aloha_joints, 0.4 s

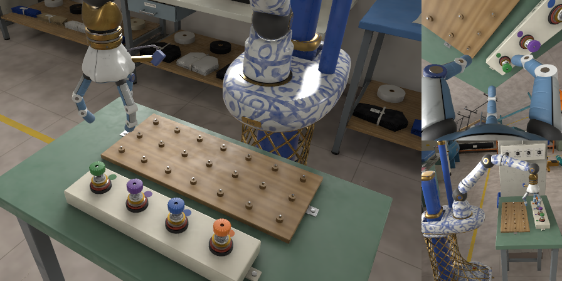R joints -7 38 -31 69 18 77 -33, 599 -100 1060, 0 -1 -100, 98 20 0, 80, tips 0 -48 147, 41 24 146, -41 24 146. Torso joints 542. Base. Camera 1065 374 1498, -69 -38 -62, -50 87 2
[-0.127, 0.668, -0.532, 1.203, 0.319, 1.349, -0.577, 0.56, 0.000, -0.048, 0.147, 0.041, 0.024, 0.146, -0.041, 0.024, 0.146, 0.542, 0.000, 0.000, 0.000]

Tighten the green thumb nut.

[-0.064, 0.529, -0.385, 1.352, 0.185, 1.298, -1.261, 0.56, 0.000, -0.048, 0.146, 0.042, 0.024, 0.146, -0.041, 0.024, 0.146, 0.543, 0.000, 0.000, 0.000]
